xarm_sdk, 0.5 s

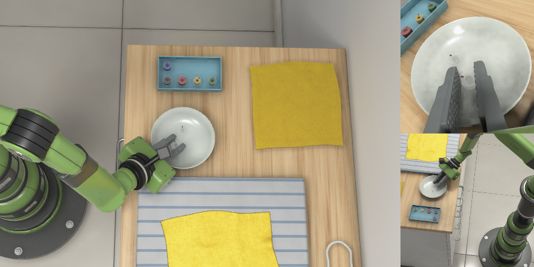R 506 -23 21, 59 59 -55, 71 -71 0, 18. Camera 481 -380 1313, 5 28 -96, 100 0 5
arm.set_servo_cartesian([506.4, -23.2, 20.8, -179.7, -56.5, 44.7])
arm.set_gripper_position(147)

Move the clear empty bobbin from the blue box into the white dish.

arm.set_servo_cartesian([507.3, -22.5, 15.0, -179.9, -56.5, 44.9])
arm.set_gripper_position(271)
